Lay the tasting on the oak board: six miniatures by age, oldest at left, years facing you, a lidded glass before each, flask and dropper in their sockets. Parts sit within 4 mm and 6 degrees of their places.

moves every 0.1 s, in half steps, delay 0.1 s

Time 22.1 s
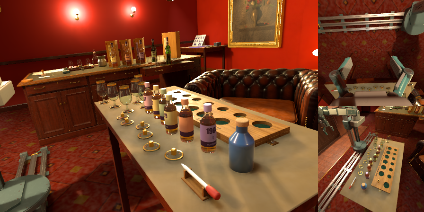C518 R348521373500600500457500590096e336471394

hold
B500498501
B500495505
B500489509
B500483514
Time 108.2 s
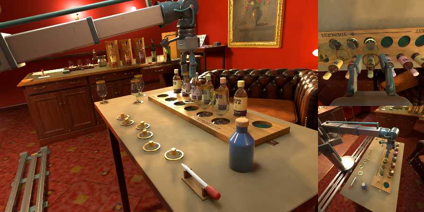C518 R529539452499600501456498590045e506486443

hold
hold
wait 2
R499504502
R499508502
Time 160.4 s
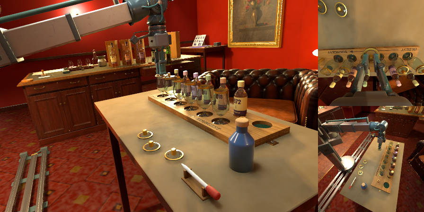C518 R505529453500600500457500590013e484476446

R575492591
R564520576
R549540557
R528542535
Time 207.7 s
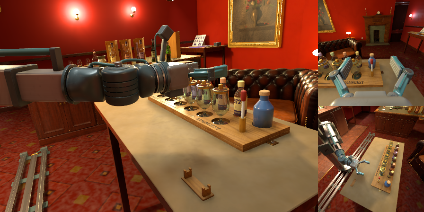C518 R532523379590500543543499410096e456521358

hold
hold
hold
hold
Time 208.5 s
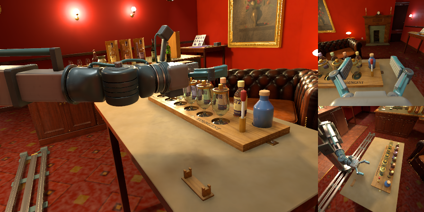C518 R532523379590500543543500410096e456521358

done
